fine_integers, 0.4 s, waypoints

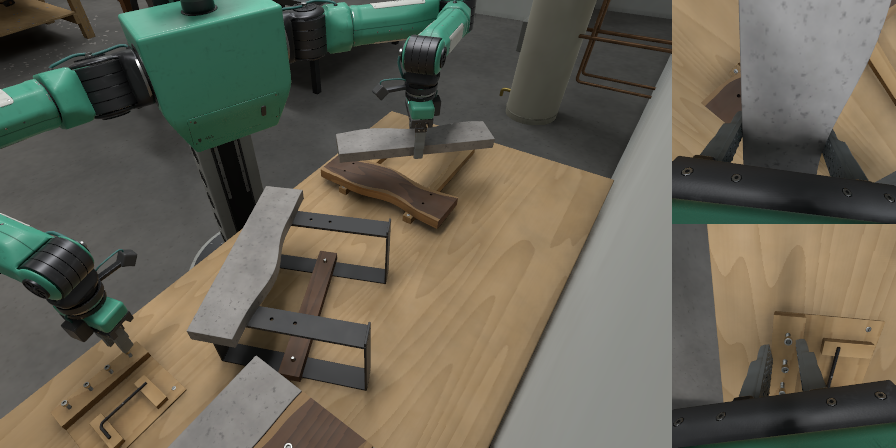R 507 -410 818, 0 0 -100, 81 59 0, 26. L 435 329 920, 0 0 -100, -85 53 0, 77. Base. Camera 1068 -246 1471, -63 34 -69, 52 85 -5
50664,-40970,81842,-14179,-28028,-13,2615,43496,32944,91952,15282,-27444,-65,7731,0,0,0

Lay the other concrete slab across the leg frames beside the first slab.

50646,-41028,81817,-14179,-28029,-40,2615,52279,20355,96202,21445,-22964,-56,6719,-1,-7,0
